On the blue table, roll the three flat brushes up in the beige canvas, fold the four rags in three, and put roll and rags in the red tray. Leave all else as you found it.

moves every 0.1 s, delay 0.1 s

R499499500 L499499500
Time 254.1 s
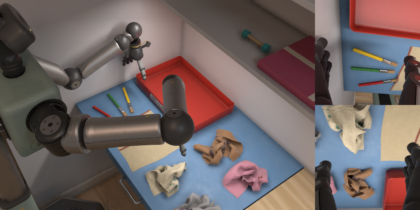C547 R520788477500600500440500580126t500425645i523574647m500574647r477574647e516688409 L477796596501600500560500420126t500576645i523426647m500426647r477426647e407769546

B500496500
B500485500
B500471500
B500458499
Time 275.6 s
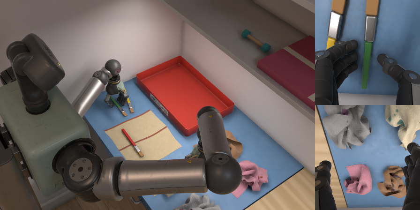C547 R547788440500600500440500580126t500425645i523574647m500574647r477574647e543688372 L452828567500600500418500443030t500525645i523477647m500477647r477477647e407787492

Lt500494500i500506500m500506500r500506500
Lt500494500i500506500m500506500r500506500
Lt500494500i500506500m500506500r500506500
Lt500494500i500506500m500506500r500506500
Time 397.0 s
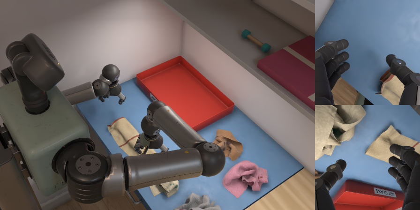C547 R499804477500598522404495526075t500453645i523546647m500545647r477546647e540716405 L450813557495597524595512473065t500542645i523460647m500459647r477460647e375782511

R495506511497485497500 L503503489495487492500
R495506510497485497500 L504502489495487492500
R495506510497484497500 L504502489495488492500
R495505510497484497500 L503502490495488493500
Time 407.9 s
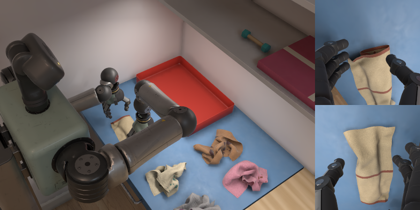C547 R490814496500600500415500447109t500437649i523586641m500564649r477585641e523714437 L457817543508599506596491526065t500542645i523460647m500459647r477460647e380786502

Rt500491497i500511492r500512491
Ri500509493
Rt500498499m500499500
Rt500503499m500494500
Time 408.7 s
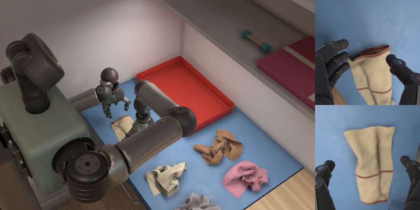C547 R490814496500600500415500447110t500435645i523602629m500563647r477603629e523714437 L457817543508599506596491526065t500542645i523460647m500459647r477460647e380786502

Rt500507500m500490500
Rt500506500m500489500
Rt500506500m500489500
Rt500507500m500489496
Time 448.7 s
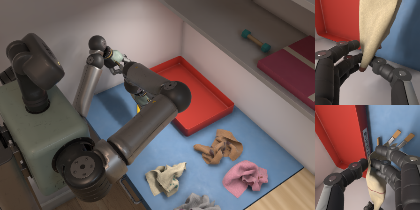C547 R499784529529585545425549455000t500493643i523522647m500511644r477522646e517692442 L463784580542586528429551452000t500506642i523478647m500488644r477479646e417784491

Re500497501 Le496490496
R500500498e500495502 Le498486492
Re500496502 L499500498e500485490
Re500494502 Le501483490
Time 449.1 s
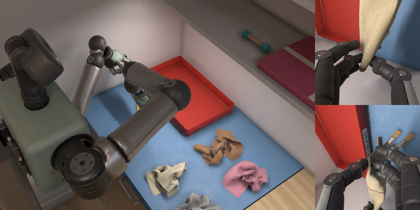C547 R499784529529585545425549455000t500493643i523522647m500511644r477522646e517690443 L463784580542586528429551452000t500506642i523478647m500488644r477479646e416779488

Re499494502 Le501483490
R500499498e499494502 Le500483491
Re499494502 L499499498e500484493
R499499498e499495501 Le501486494
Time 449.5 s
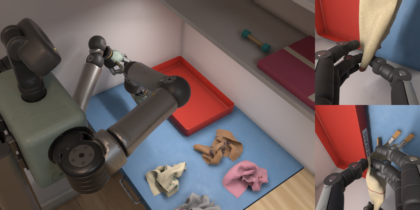C547 R499784529529585545425549455000t500493643i523522647m500511644r477522646e516687444 L463784580542586528429550451000t500506642i523478647m500488644r477479646e417771484

R499498499e499497501 L500498498e501489496
Re500498500 Le500493498
hold
hold
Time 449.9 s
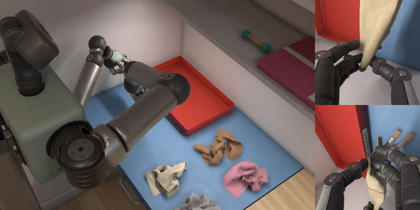C547 R498784529529585545425549455000t500493643i523522647m500511644r477522646e516686444 L463784580542586528429550451000t500506642i523478647m500488644r477479646e417768482

hold
hold
hold
R498499492 L498498492
R497499484 L497499485
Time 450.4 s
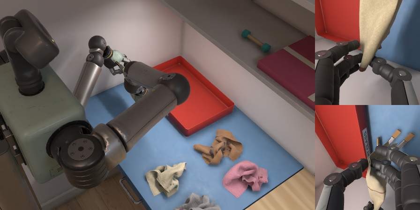C547 R498784528529585545425549455000t500493643i523522647m500511644r477522646e516686444 L463784579542586528429550451000t500506642i523478647m500488644r477479646e417769482

R496499476 L496499477500500501500
R495499471 L495499471
R493500470 L494500470499500501500
R494501471 L494501471499500501500
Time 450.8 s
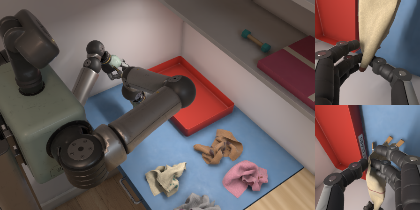C547 R496784517529584545425550455000t500493643i523522647m500511644r477522646e521685439 L461784568540587528428549451000t500506642i523478647m500488644r477479646e410771474

R494502472 L495502472499500501500e475506489
R494502472 L495502471499500501500e474505489
R494502472 L494502472
R493503473 L494502473500500501500
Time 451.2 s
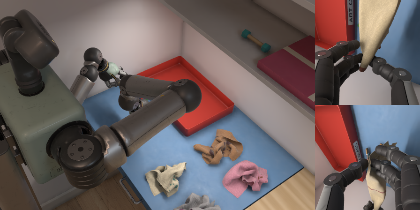C547 R494785505529584545425550455000t500493643i523522647m500511644r477522646e524685435 L459786556539588527428548450000t500506642i523478647m500488644r477479646e400773467

R494503473e505499495 L494502473500500502500
R494503474 L494503474
R493503475 L494504475499500501500
R493504475499500501500 L494503475498500501500
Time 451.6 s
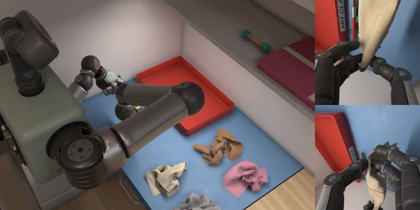C547 R492787494529584545425549455000t500493643i523522647m500511644r477522646e526685433 L457787545537589527427546450000t500506642i523478647m500488644r477479646e388774462

R494505474498500501500 L493504474
R493506472497500502500 L493505473499501501500
R492506472497500502500 L493507472
R492507473498500501500 L492508473499500501500
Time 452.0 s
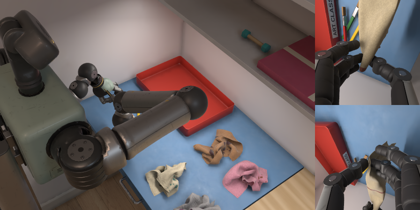C547 R489790482527587542424546453000t500493643i523522647m500511644r477522646e528687430 L454790533536590525426544450000t500506642i523478647m500488644r477479646e377772457

R493508475498500501500 L492508475499500502500
R493509478497500502500 L493509477
R494509483497500502500e503505497 L495510482499500501500
R496510487497500502500e502503498 L497510487499500501500
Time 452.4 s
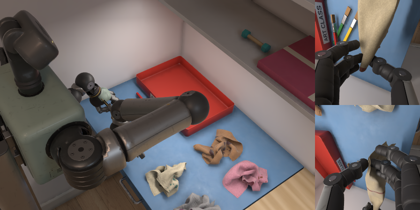C547 R487794473525589539423542452000t500493643i523522647m500511644r477522646e529690429 L452794524534591524425542449000t500506642i523478647m500488644r477479646e364769458

R499510492e502506496 L499510492499500501500
R500510497498500501500e502508496 L500510496499500501500
R501511499e502507497 L501511499
R502512500 L501512500499500501500
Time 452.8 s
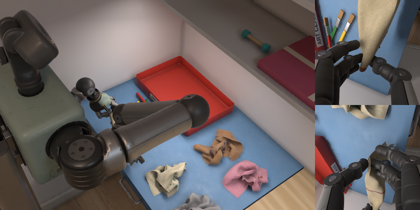C547 R487799471523590536423540451000t500493643i523522647m500511644r477522646e530693428 L452799522533592523424540449000t500506642i523478647m500488644r477479646e362769457

R503512501500500501500 L503512502
R504512503499500501500 L505512503
R506513504 L506513504500500501500
R508513505 L507513505
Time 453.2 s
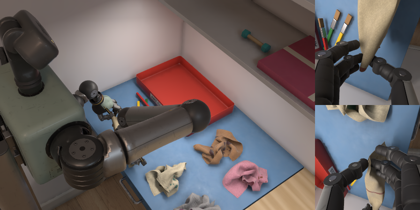C547 R489805473523591535422538450000t500493643i523522647m500511644r477522646e531696426 L454805523531592522424538448000t500506642i523478647m500488644r477479646e365769457

R508511505499500501500 L507510505
R506508504 L506507503499500500500
L504503502
R500500499 L501501500
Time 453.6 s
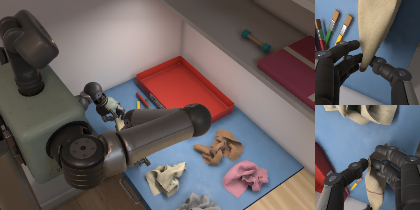C547 R492809475522592534422537450000t500493643i523522647m500511644r477522646e531698424 L457809525531593521424538448000t500506642i523478647m500488644r477479646e370770457

hold
R499499500
hold
hold
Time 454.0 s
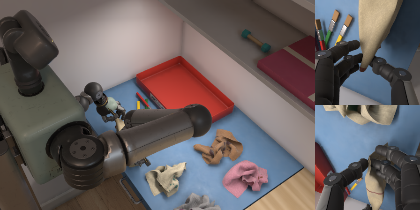C547 R492809475522591534422537450000t500493643i523522647m500511644r477522646e532698424 L457809525531593521424538448000t500506642i523478647m500488644r477479646e370770457

hold
R501502500 L501501501500500501500
R502505501 L502504502
R504508503499500501500 L504508503
R505510504498500501500 L506510504500500501500
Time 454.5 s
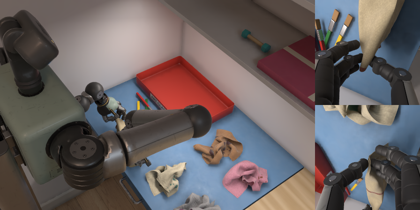C547 R492810475522592534422537450000t500493643i523522647m500511644r477522646e532699424 L458810526530593521423537448000t500506642i523478647m500488644r477479646e371771458

R507511505498501501500 L507510504
R507510505e501508496 L506510505499500501500
R507510505499500501500e503514490 L506510504
R507510504498500501500e502513492 L507509504
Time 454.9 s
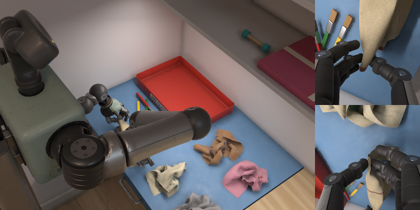C547 R495815478521593531421535449000t500493643i523522647m500511644r477522646e532703422 L461815529529594520423535447000t500506642i523478647m500488644r477479646e375772460

R508509504498500501500 L508509505500500501500
R508508506499500502500 L508509506499500502500
R508509506498500502500 L508509506498500503500
R508509506497500502500 L509508506498500503500
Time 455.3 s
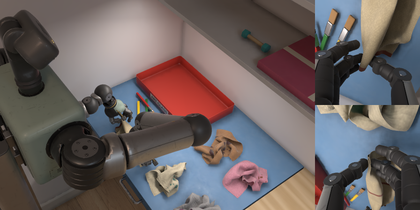C547 R499820480518594528420531448000t500493643i523522647m500511644r477522646e532706421 L464820531526595519422533447000t500506642i523478647m500488644r477479646e379773464

R509508506 L509507506498500503500
R509507506498500501500 L508507506498500503500
R507505504498500502500 L507505504498500503500
R505503503 L505503503
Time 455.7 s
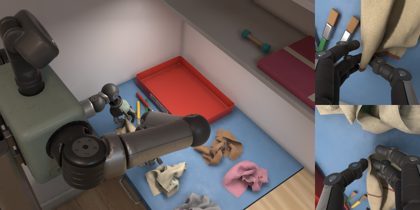C547 R503823484516596525420527447000t500493643i523522647m500511644r477522646e531707422 L468823534522596516420527446000t500506642i523478647m500488644r477479646e385774470

R503501501499500500500 L502501501
hold
hold
hold
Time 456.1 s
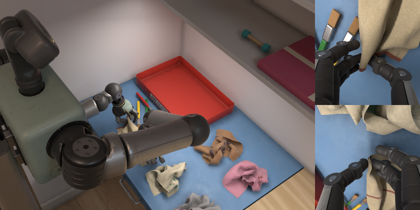C547 R504824484516596523419526447000t500493643i523522647m500511644r477522646e531707423 L469824534521597515420526446000t500506642i523478647m500488644r477479646e385774470

Rt500488502i500495500m500507503r500495501 Lt500512503i500504500m500494503r500504501
Rt500481502i500498500m500512503r500498501 Lt500521503i500501500m500489503r500501501
Rt500477501i500502500m500517503r500502500 Lt500527503i500497500m500483503r500497501
Rt500484501i500508500m500513501r500507500 Lt500517501i500493500m500488501r500493500
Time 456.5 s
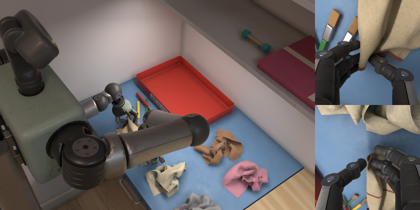C547 R504824484516596523419526447018t500482645i523520647m500518646r477520647e531707423 L469824534521597515420526446019t500518645i523480647m500482646r477480647e386774470

Rt500492500i500507500m500507500 Lt500507500m500494500
hold
Rr500502500
Lr500499500
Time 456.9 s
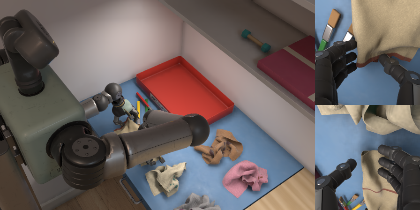C547 R504824484516596523419526447038t500471645i523527647m500527647r477526647e531707423 L469824534521597515420526446038t500529645i523474647m500473647r477474647e386774470

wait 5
Rm500499500
hold
R499500500
hold
R499499499
hold
R500498499 L500498500
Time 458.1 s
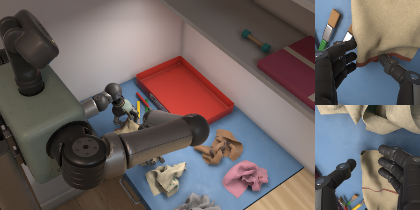C547 R504824484516596523419526447038t500471645i523527647m500527647r477527647e531707423 L469824534521597515420526446038t500529645i523473647m500473647r477473647e386774470

R500493499499501501500 L500493500500501501500
R500485498498501502500 L499486500499501502500
R501477498498502503500 L499478501499502502500
R502473498497503503500 L499474501498503503500
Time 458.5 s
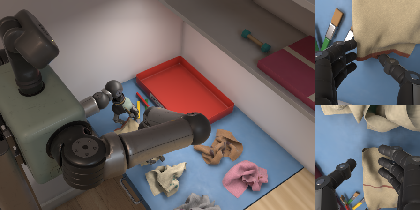C547 R504818484514597521418523448038t500471645i523527647m500527647r477527647e532703422 L469818535519597514419524447038t500529645i523473647m500473647r477473647e386774473

R501477498497506503500e502484502 L499477501499506503500
R501482498498509503500 L499482501500509503500
R499486498500512503500 L499487500501513503500
R499487498501515502500 L499487500502515502500
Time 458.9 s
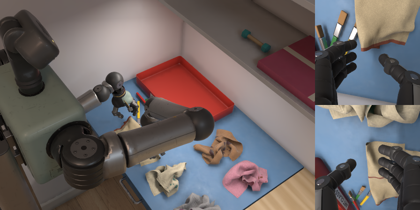C547 R505810483511598517411518458038t500471645i523527647m500527647r477527647e533698421 L469811535516598511411520458038t500529645i523473647m500473647r477473647e388774476

R500488498501517502500 L499488500502516502500
R499489498501517502500 L499488499502517502500
R498490498501516502500 L499489499502517502500
R498490498501516502500 L499490499502516502500
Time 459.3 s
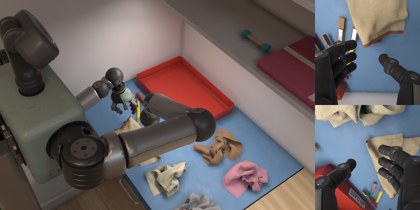C547 R504805483512598516403515482038t500471645i523527647m500527647r477527647e534698420 L468806536516598510403518483038t500529645i523473647m500473647r477473647e391774475

R499490498501516502500 L498490499502516502500
R498490498501517502500 L498490499502516502500
R498491498501516502500 L498491499501516502500
R498491498501516502500 L499491499502516502500
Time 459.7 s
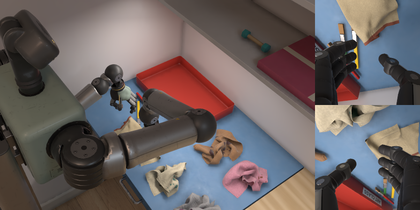C547 R504802482513598514401512507038t500471645i523527647m500527647r477527647e534698419 L468802535516598509401515507038t500529645i523473647m500473647r477473647e394774474

R498492497500516502500 L498492499502516503500
R497493497501516502500e499498502 L498493498502516503500
R497493498501516502500 L498493498502516502500
R497493497501516502500 L498493498502516502500
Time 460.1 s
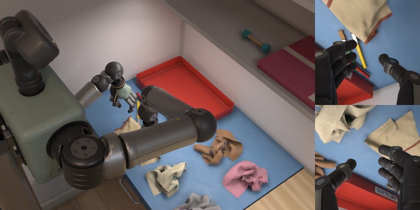C547 R503798481513598512405509531038t500471645i523527647m500527647r477527647e534698419 L467799535514599509406511531038t500529645i523473647m500473647r477473647e396774473

R496494496501517502500 L497494498502516502500
R496495497501516502500e500495502 L497494498502516502500
R496495497501516502500e499489505 L497495498502517502500
R496495497501516502500e499491504 L497495498502516502500
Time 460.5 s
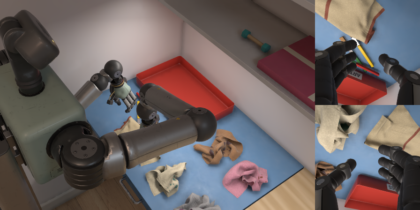C547 R502796480513599511416505554038t500471645i523527647m500527647r477527647e534696420 L466797535513599509416506554038t500529645i523473647m500473647r477473647e398774472

R496496497501516502500 L497496498502516502500
R496497497501516502500e499498502 L497497498502516502500
R496498496501516503500e499491503 L497498497502516502500
R495498496501516502500 L497498497502516502500
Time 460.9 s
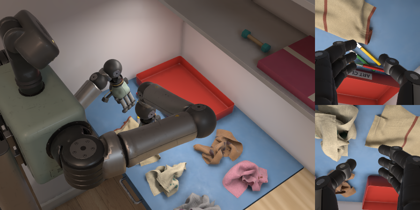C547 R500795479512599509431501573038t500471645i523527647m500527647r477527647e534693421 L465796534512599509432502573038t500529645i523473647m500473647r477473647e399773470

R496498497501513502500 L497498497501513502500
R497499498500509501500 L498498498501509502500
R499499499500505501500 L499499499
L499500499500501500500
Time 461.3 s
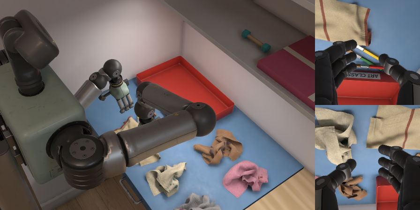C547 R499795478511599508443500582038t500471645i523527647m500527647r477527647e534694421 L465795533511599509443499582038t500529645i523473647m500473647r477473647e400773470

hold
L499499499
R498500498 L499499499
R495503498 L496502496500500501500
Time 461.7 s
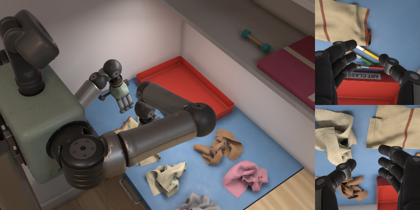C547 R499795478511599508443499582038t500471645i523527647m500527647r477527647e534694421 L464795533511599508443499582038t500529645i523473647m500473647r477473647e400773469

R490507498499500501500 L493507492499500502500
R485511497498500503500 L489511487498500502500
R481515496497500503500 L487514484498500503500
R480516495498500503500 L486516482498500503500
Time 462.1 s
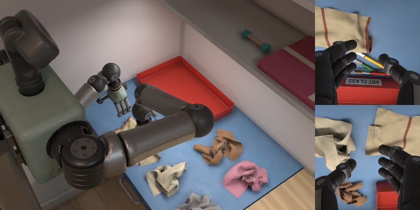C547 R493800477508600505443500582038t500471645i523527647m500527647r477527647e532698424 L460800528507600506443499582038t500529645i523473647m500473647r477473647e395773466

R479516495498499504500 L485517482497500504500
R480516495497499504500 L485516482497500504500
R480516496497500504500 L486515483497500503500
R484513497 L488513486498500503500
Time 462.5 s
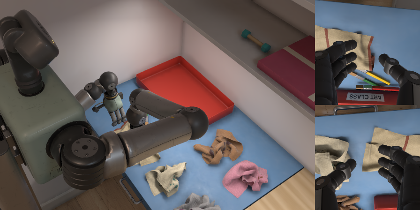C547 R485808475502600501443500582038t500471645i523527647m500527647r477527647e529705427 L454807521502600502443500582038t500529645i523473647m500473647r477473647e389773461

R489509497499500502500 L492509489499500502500
R493504497 L496504494499500501500
hold
hold
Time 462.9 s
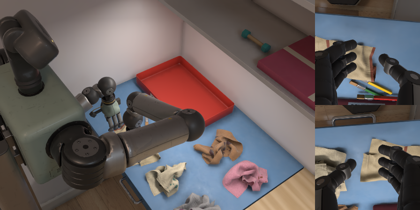C547 R481810474500600500442500582038t500471645i523527647m500527647r477527647e528707427 L452810518500600500443500582038t500529645i523473647m500473647r477473647e387773460

hold
hold
Le495501506
Le491501510
R500500500 Le491501511
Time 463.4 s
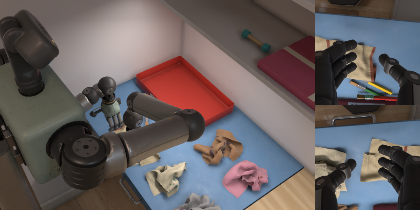C547 R482810474500600500443500582038t500471645i523527647m500527647r477527647e528707427 L452810518500600500443500582038t500529645i523473647m500473647r477473647e385773462

R501503502 L501502500
R502507505501499501500 L504507500499501499500e500501505
R504512510503499502500e499504500 L507512500497502498500e505501502
R505516513503499502500 L510516501497503498500e511500499
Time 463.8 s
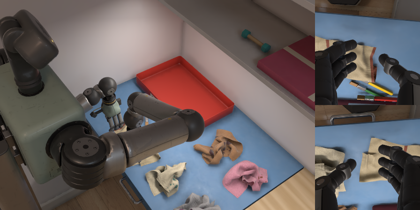C547 R482812476499600501442499581038t500471645i523527647m500527647r477527647e527708427 L454812518501600499444501583038t500529645i523473647m500473647r477473647e384773464

R504516513504498502500 L510517500497503498500e514500496
R504516511504498502500 L508516500496503498500e513500495
R503514507504498502500 L505513500497502498500
R501512503503498502500 L503512500497502498500
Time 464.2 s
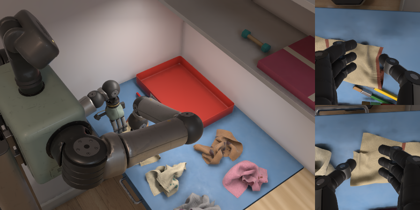C547 R484820482496600506440493580038t500471645i523527647m500527647r477527647e527712426 L458820519504600493448508585038t500529645i523473647m500473647r477473647e389773462

R500511501502499501500 L501511499
R500510500 L500509499
R499508499 L499508499
R499507499 L499508499
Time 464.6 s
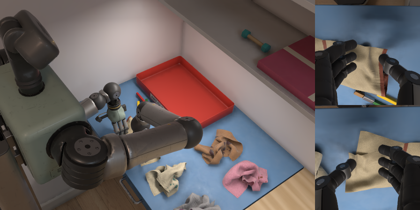C547 R485825483494600508439490579038t500471645i523527647m500527647r477527647e526715426 L459824519505599491449510585038t500529645i523473647m500473647r477473647e391773461

R499505500 L499506500500500499500
R499504499 L499503499
L499501499
R500500499
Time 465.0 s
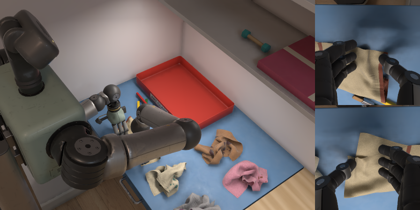C547 R484827483494600508439490579038t500471645i523527647m500527647r477527647e525716426 L459827519506599491449511585038t500529645i523473647m500473647r477473647e390773461

hold
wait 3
R499500499 L500500499
R499501499 L500501499
L500501499
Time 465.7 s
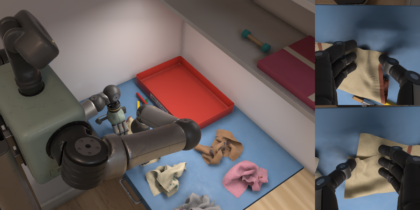C547 R484827483494600508439490579038t500471645i523527647m500527647r477527647e525716426 L459827519506599491449511585038t500529645i523473647m500473647r477473647e390773461

R500501499 L499501499
R500501500
R499501500 L499501499
hold
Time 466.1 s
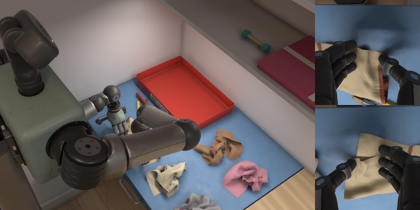C547 R485828483494600508439490579038t500471645i523527647m500527647r477527647e525717426 L459827519506599491449511585038t500529645i523473647m500473647r477473647e390773461

hold
R500501498
R501501497t500500501
R502501496
R502501495 L499502499
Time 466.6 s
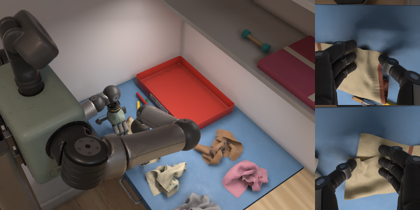C547 R485828483495600508439490579036t500472645i523527647m500527647r477527647e525717425 L459827519506599491449511585038t500529645i523473647m500473647r477473647e390773461

R502501494
R503502494 L499501499
R503502495t500497501
R503502494t500496501
